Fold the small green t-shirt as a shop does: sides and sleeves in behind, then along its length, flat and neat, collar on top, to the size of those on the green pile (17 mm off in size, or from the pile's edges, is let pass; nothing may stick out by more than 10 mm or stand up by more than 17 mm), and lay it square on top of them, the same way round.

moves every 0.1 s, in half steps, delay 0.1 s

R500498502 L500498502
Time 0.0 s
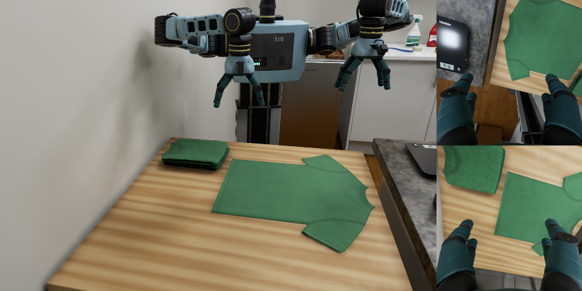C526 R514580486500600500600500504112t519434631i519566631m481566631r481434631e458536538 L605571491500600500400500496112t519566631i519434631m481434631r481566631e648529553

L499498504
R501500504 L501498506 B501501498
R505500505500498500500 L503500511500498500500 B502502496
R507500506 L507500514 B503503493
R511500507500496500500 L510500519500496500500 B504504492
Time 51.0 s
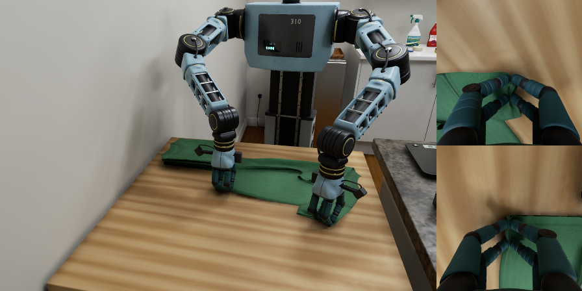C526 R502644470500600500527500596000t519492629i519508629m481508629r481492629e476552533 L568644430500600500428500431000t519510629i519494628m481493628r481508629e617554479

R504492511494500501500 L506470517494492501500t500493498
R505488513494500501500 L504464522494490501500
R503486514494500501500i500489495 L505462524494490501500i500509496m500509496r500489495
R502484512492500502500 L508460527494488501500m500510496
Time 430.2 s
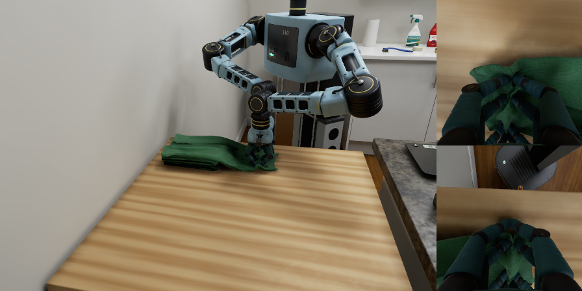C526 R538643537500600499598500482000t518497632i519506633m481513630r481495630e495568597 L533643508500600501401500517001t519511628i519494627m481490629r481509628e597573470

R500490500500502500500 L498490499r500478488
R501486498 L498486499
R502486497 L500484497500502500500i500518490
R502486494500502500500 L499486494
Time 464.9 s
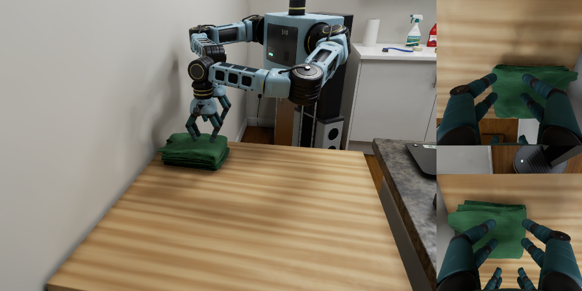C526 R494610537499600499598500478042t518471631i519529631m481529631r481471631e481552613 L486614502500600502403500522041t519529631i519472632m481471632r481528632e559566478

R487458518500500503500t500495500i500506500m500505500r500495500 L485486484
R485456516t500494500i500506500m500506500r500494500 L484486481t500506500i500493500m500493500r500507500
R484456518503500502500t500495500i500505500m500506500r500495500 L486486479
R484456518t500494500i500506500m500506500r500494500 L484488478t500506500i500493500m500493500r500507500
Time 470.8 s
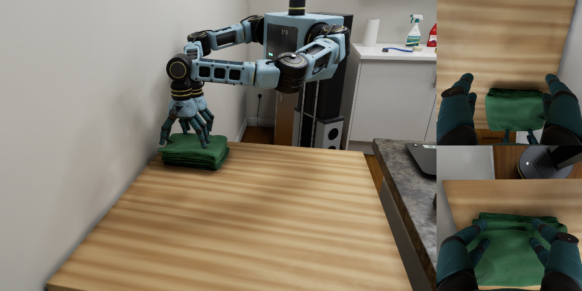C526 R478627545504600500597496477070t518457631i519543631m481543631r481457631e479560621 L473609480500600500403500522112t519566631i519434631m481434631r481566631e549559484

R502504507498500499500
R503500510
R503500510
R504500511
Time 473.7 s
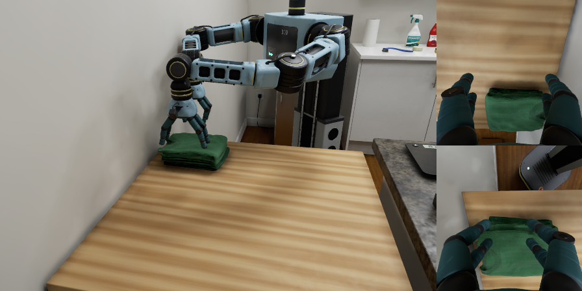C526 R475618553502600501597499477053t518465631i519534631m481536631r481464631e477555628 L472609480500600500403500522112t519566631i519434631m481434631r481566631e549559484

R494520515504498505500t500510498i500485497m500484497r500516497
R496522512t500505500i500495500m500495500r500505500
R499522512i500496500m500496500r500504500
R500524510502500501500t500503501i500499501m500499501r500501501
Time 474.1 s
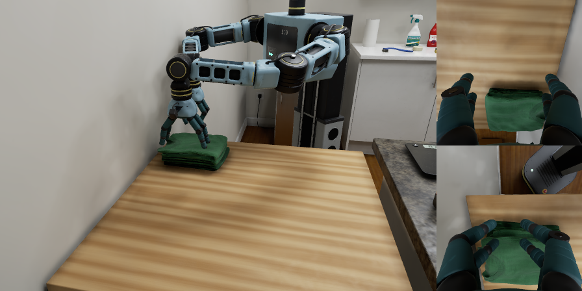C526 R474621555499600503598501478034t518474630i519524630m481524630r481476630e477556629 L472609480500600500403500522112t519566631i519434631m481434631r481566631e549559484

R503526510t500504500i500493499m500493499r500507499
R502528507t500502500i500499500m500499500r500501500
R502528507t500506499i500490498m500491498r500510498
R502526504t500500501i500502501m500502501r500498501
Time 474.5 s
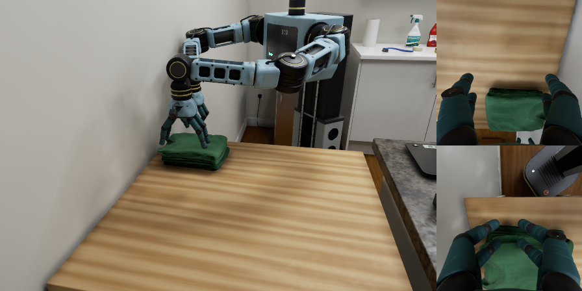C526 R474626556499600504598502478028t518477631i519521630m481521630r481479630e477558629 L472609480500600500403500522112t519566631i519434631m481434631r481566631e549559484

R502524504t500499500
R502520504i500505501
R502516504
R503514502
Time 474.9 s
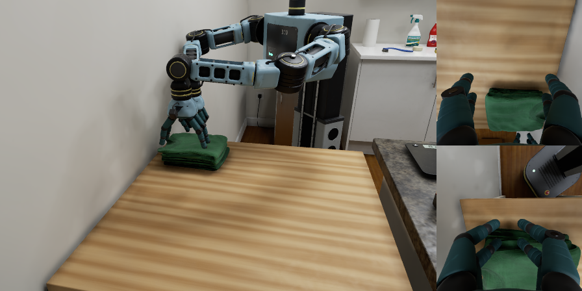C526 R474630556499600504598502478029t518477631i519522631m481522631r481478631e478560629 L472609480500600500403500522112t519566631i519434631m481434631r481566631e549559484

R502512501
R502510501
R502508501
R503506500
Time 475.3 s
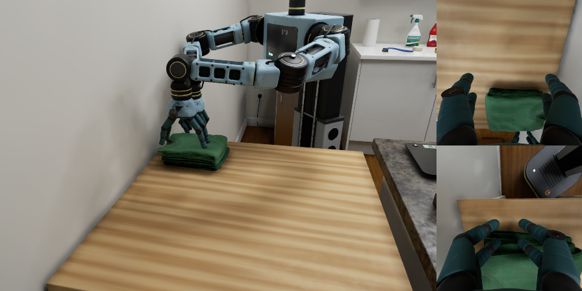C526 R474631556499600504598502478030t518477631i519523631m481523631r481477631e478560629 L472609480500600500403500522112t519566631i519434631m481434631r481566631e549559484

R501502498
R501500496
R499500494
R499500492
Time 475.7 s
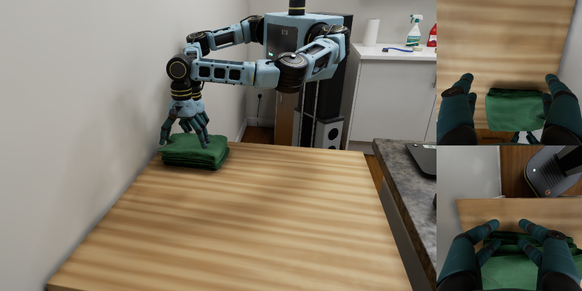C526 R474632556499600504598502478030t518477631i519523631m481523631r481477631e478561629 L472609480500600500403500522112t519566631i519434631m481434631r481566631e549559484

R499498492
R500498493
R499496494
R501496496
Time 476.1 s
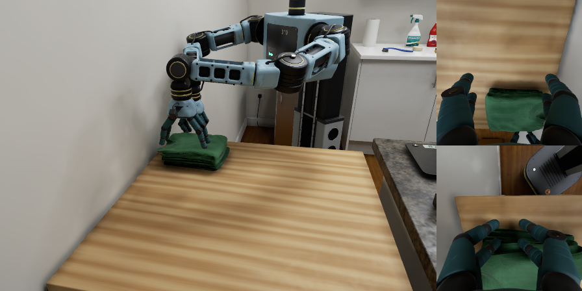C526 R474632554499600504598502478030t518477631i519523631m481523631r481477631e478561627 L472609480500600500403500522112t519566631i519434631m481434631r481566631e549559484

hold
R501498498
hold
R502494501
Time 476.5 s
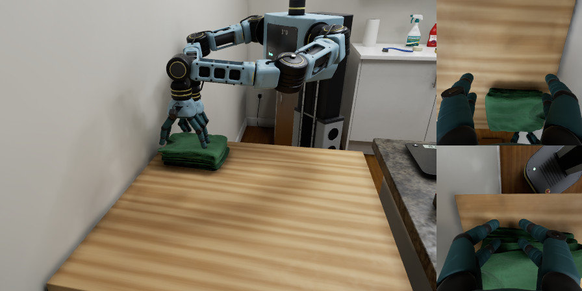C526 R473632553499600504598502478030t518477631i519523631m481523631r481477631e478561626 L472609480500600500403500522112t519566631i519434631m481434631r481566631e549559484

R502490504
R502482504
R501476506
R501464506
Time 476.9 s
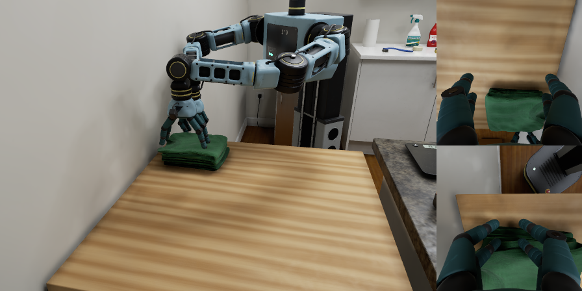C526 R473630554499600504598502478030t518477631i519523631m481523631r481477631e478560627 L472609480500600500403500522112t519566631i519434631m481434631r481566631e549559484

R502454504
R502446501
R502442497
R499442492
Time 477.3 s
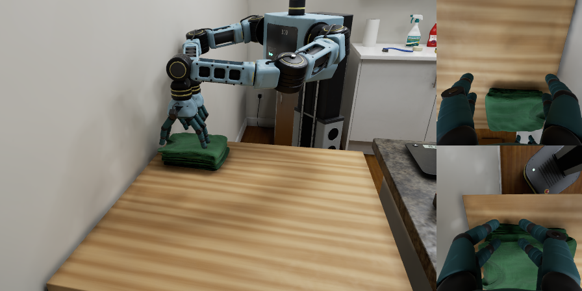C526 R473623554499600504598502478030t518477631i519523631m481523631r481477631e477557628 L472609480500600500403500522112t519566631i519434631m481434631r481566631e549559484

R500446487
R498462489
hold
hold
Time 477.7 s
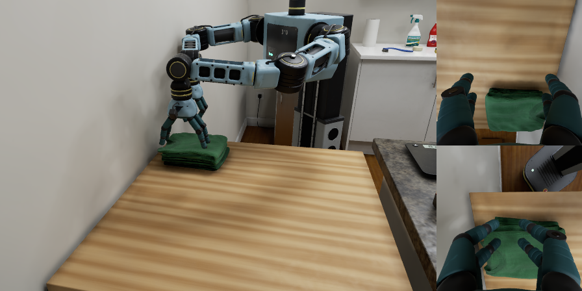C526 R473616552499600504598502478030t518477631i519523631m481523631r481477631e477554626 L473609480500600500403500522112t519566631i519434631m481434631r481566631e549559484

hold
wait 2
R503490502t500496500i500504500m500504500r500496500
R503482502t500494500i500506500m500507500r500494500
R503472502t500493500i500507500m500508500r500493500
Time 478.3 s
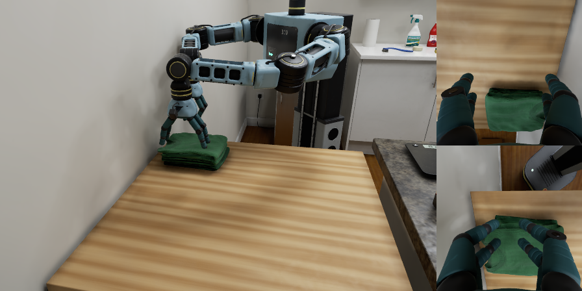C526 R473615552499600504598502478033t518475631i519524631m481524631r481476631e477553626 L472609480500600500403500522112t519566631i519434631m481434631r481566631e549559484

R504468501499500502500r500494500
R504462501t500494500i500507500m500506500r500493500
R504460501500500503500t500495500i500506500m500506500r500494500e500474497
R506456502500500503500t500493500i500507500m500507500r500493500
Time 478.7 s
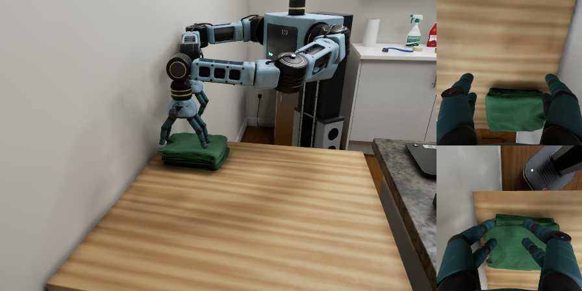C526 R473610552498600503597502478048t518468631i519531631m481531631r481468631e477551626 L472609480500600500403500522112t519566631i519434631m481434631r481566631e549559484

R506454502i500505500
R507452500498500503500t500493500i500507500m500507500r500493500
R507450500i500506500r500494500
R507448500500500503500t500493500i500508500m500507500r500492500
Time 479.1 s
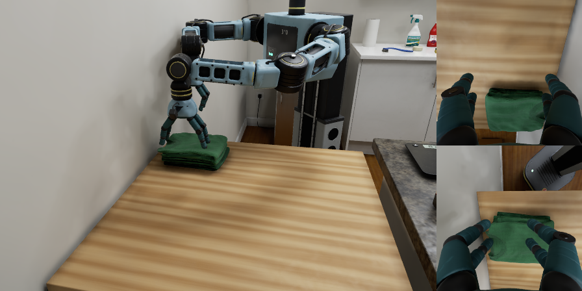C526 R474602551497600503597504478061t518461631i519538631m481538631r481462631e477546627 L473609480500600500403500522112t519566631i519434631m481434631r481566631e549559484

R506448502500500503500m500506500
R507446500t500493500i500507500m500508500r500493500
R509446502500500503500i500506500
R509446502t500493500i500507500m500507500r500493500
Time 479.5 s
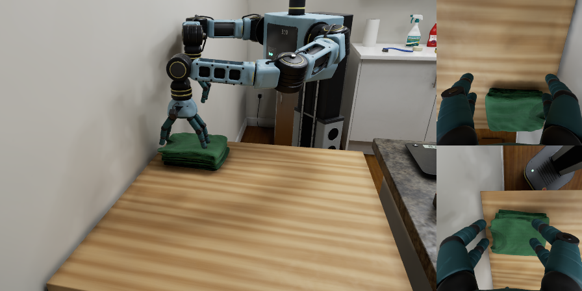C526 R475594551495600503597505478076t518454631i519545631m481546631r481455631e477542626 L472609480500600500403500522112t519566631i519434631m481434631r481566631e549559484

R508448503499500504500i500506500m500506500r500494500
R507450500t500493500i500507500m500507500r500492500
R506452502i500506500m500506500
R506454502499500502500t500493500i500507500m500507500r500493500
